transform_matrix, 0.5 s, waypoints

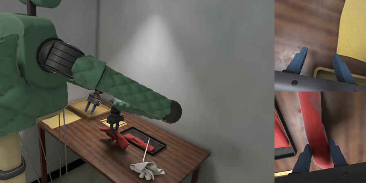R 559 -65 113, 0 0 -100, -100 -1 0, 37. L 637 328 85, -54 -1 -84, -4 100 2, 55. Base. Camera -443 -1088 957, 71 60 -35, 67 -74 9
right matrix: 0.008 -1.000 0.000 0.559 -1.000 -0.008 0.002 -0.065 -0.002 0.000 -1.000 0.113; gripper: 0.037
left matrix: -0.841 -0.043 -0.539 0.637 -0.046 0.999 -0.008 0.328 0.539 0.018 -0.842 0.085; gripper: 0.055
base: 0.000 0.000 0.000

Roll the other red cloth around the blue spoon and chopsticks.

right matrix: 0.009 -1.000 -0.005 0.538 -1.000 -0.009 -0.001 -0.064 0.001 0.005 -1.000 0.068; gripper: 0.036
left matrix: -0.841 -0.043 -0.539 0.637 -0.045 0.999 -0.008 0.327 0.539 0.018 -0.842 0.085
